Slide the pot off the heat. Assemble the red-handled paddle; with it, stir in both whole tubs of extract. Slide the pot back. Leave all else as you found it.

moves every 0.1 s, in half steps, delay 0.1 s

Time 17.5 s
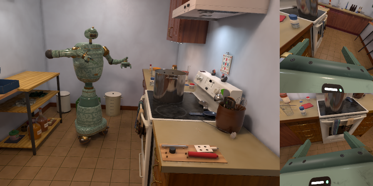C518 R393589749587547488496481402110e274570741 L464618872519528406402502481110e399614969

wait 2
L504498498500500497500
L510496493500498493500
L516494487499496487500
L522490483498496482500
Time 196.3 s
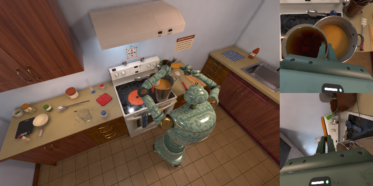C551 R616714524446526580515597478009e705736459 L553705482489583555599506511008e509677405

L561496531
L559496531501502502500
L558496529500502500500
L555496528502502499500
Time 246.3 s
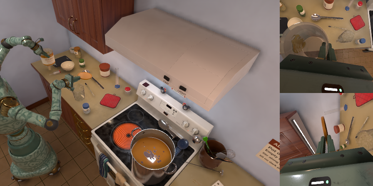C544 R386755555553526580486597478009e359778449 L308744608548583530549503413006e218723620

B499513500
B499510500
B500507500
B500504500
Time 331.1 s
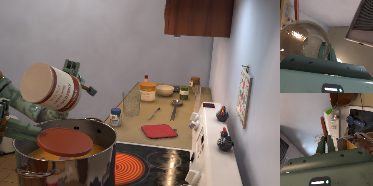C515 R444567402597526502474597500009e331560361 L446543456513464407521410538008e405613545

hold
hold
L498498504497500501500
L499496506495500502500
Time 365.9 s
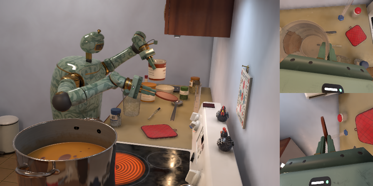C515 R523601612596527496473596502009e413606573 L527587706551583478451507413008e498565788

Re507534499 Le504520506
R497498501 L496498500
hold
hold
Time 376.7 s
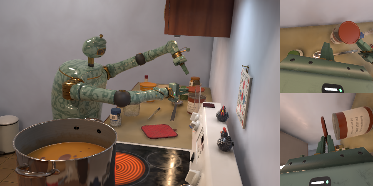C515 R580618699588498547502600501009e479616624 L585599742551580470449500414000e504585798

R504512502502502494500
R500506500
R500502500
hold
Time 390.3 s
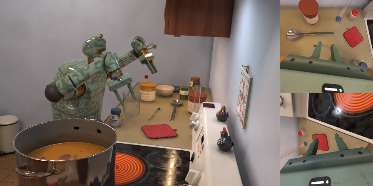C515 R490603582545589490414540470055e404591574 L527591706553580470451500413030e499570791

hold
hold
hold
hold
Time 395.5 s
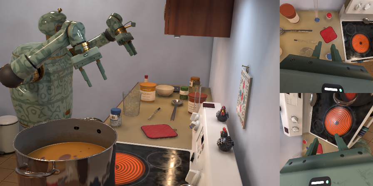C515 R458567527545589491414540467055e377561519 L490556652554580473454500411030e451536736

B493479502
B495485502
B497491501
B499496500
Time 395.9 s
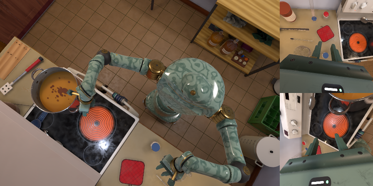C581 R424744263474589462503540592055e448738341 L527733184454580461436500577030e620713188

B500498500
B499495500
B499491500
B499487499
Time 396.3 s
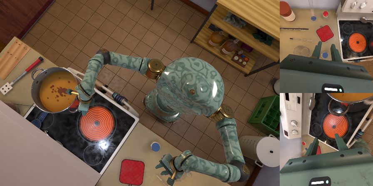C581 R423744263474589463502539592055e446738342 L526733184454580461436500577030e618713190

B498483499
B498480500
B498476500
B497472499
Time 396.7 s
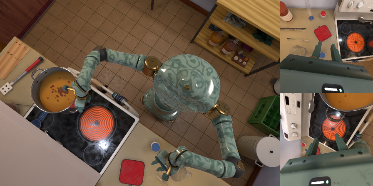C581 R417744269474589463503539592055e440738348 L520733190454580461436500577030e611713195

B496469499
B496467500
B496464500
B496461499
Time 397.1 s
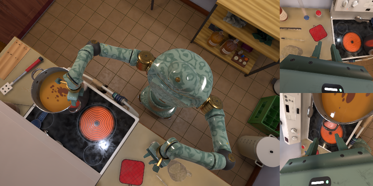C581 R406744279474589463503540592055e428738358 L509733200454580461436500577030e599713205

B496458499
B496455499
B495454499
B495452499
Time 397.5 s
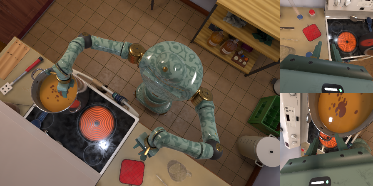C581 R389744293474589463503539592055e414738372 L491733214453580461436500577030e584713218

B495451499
B495451499
B495449499
B495449499
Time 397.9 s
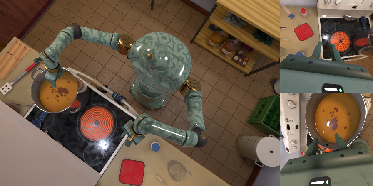C581 R374744307474589463503539592055e397738387 L477733227453580462437500577030e567713233

B494449499
B494448499
B495448499
B495449499
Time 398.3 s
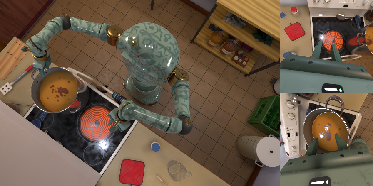C581 R355744325473589463504540592055e379738403 L457733245453580462437500577030e549713248

B495451499
B495451499
B495454499
B495455499
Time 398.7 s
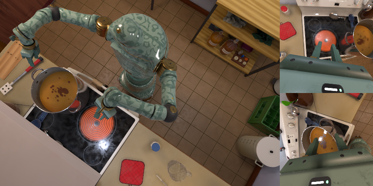C581 R340744338473589463504540592055e363738417 L442733258453580462437500578030e532713262

B496457499
B496459499
B496462499
B496465499
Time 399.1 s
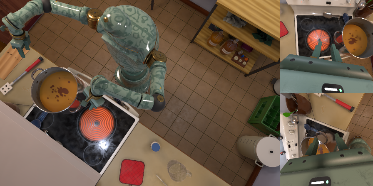C581 R325744351473589463504539592055e350738430 L427733270453580462437500578030e518713274

B497468499
B497471500
B497474500
B497477499
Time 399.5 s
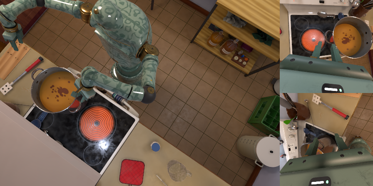C581 R315744360473589463504540592055e340738439 L416733280453580462437500578030e508713283

B498481499
B499485500
B499489500
B499493500
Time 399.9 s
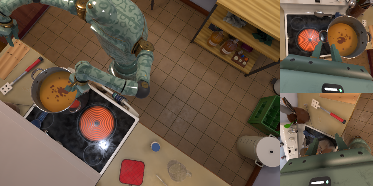C581 R309744366473589463505540592055e334738444 L410733285453580462437500578030e502713288

B500497500
hold
hold
hold
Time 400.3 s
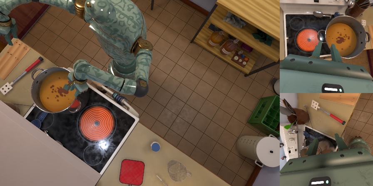C581 R308744367473589463505540592055e334738445 L409733286453580462437500578030e502713288

hold
R496508500496508498500 L500500500
R492518498494518494500 L502504498
R484534494488532490500 L502508494500498500500
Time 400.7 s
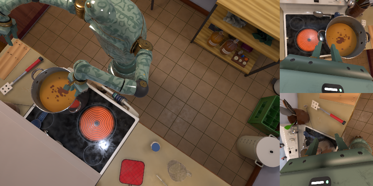C581 R308746366473589463509541591055e334739445 L409733286453580462438500578030e502713288

R476548490482544486500 L502512492500496500500
R472558490478552482500 L502518490500496500500
R472560492478554482500 L502522488502494498503
R472560492478554482500 L502526484502492498500
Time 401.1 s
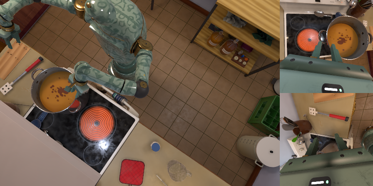C581 R302757364470587461544549575055e334744448 L410737284454580461435500576030e502715287

R472560490478554482500 L502528480500492500500
R470560490478556482500 L504532480500492500500
R470560490478556482500 L504534480500492498503
R474564490478556482500 L502534478500492498500
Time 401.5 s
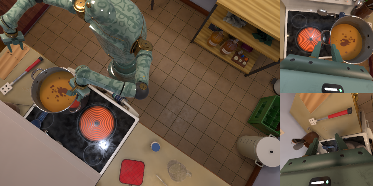C581 R295771362466585460577550540055e334748449 L410744279457580459431500572036e502718286

R478564492478554482500 L502532480502494500500
R480566494476552482500 L504532480502492500500
R484572494476552480500 L504532480500492498500
R486574494476552480500 L502532480500492498500
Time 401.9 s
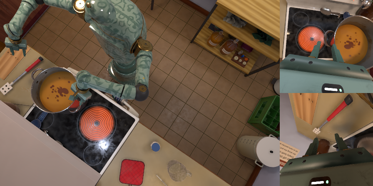C581 R290788359462584461592538491055e334752449 L411752274461581457426500567036e502722284

R490578494474552480500 L502530480500492500500
R494580496474550480500 L502528482500494500500
R496580496474548480500 L504522486500494500500
R496578496474546480500e500512496 L504516490
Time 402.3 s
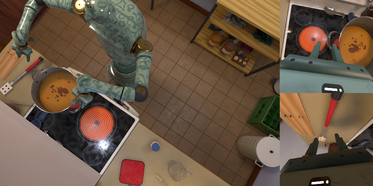C581 R288806358460583460585517450055e334756448 L411758270463581455423500564036e502725283

R496572498476544482500e498512490 L502514492502498500500
R498548498484532486500e500514494 L500510494502498500500
R500532500490520490500 L500504496500498500500
R500512500
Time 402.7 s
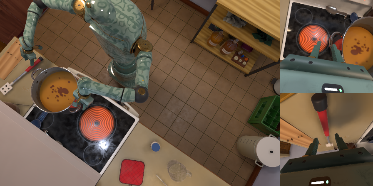C581 R287817357459582460571501430055e334759447 L411761268464582455422500562036e502726282

L502500502
hold
R500500500500500500500
hold
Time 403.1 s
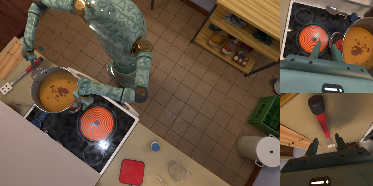C581 R287819357459582460570500429055e334759446 L411761268464582455422500562036e502726282

hold
hold
R500504500
R498510498
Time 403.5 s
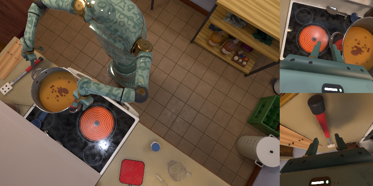C581 R287819357459582460570500428055e334759446 L411761268464582455422500562036e502726282

R494522496
R490532492
R488536490500502500500
R486534490
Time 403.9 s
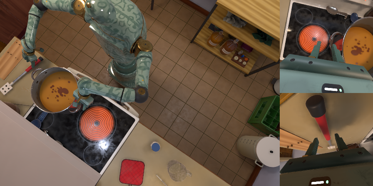C581 R285825356459582460570500428055e333762443 L411761268464582455422500562036e502726282

R488532490
R490528490
R492520494
R496512496
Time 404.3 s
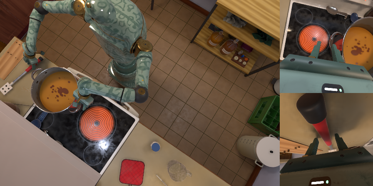C581 R283832353459582460569500428055e333765438 L411761268464582455422500562036e502726282

hold
hold
hold
R500502500500500500460
